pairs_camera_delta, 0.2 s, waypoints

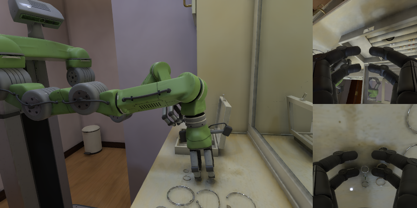R 145 202 514, 22 97 14, -27 20 -94, 22, tips 18 -19 131, 18 19 130, -18 19 131, -18 -18 131. L 97 84 708, 32 91 -25, 70 -5 71, 13, tips 18 14 131, 18 -15 131, -18 -14 131, -18 14 131. Camera 311, -5 -98 -20

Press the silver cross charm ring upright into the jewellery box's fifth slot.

R: position x=+0 y=+0 z=+0 rotation rx=-0.3 ry=+0.2 rz=-0.8 grip=+1 thumb thumb_x=+0 thumb_y=-1 thumb_z=+1 index index_x=+0 index_y=+0 index_z=+0 middle middle_x=+0 middle_y=+0 middle_z=+0 ring ring_x=+0 ring_y=+0 ring_z=+0 | L: position x=-11 y=-5 z=-6 rotation rx=-10.0 ry=-14.4 rz=+0.5 grip=+1 thumb thumb_x=+0 thumb_y=+0 thumb_z=+0 index index_x=+0 index_y=-1 index_z=+0 middle middle_x=+0 middle_y=+0 middle_z=+0 ring ring_x=+0 ring_y=+0 ring_z=+0
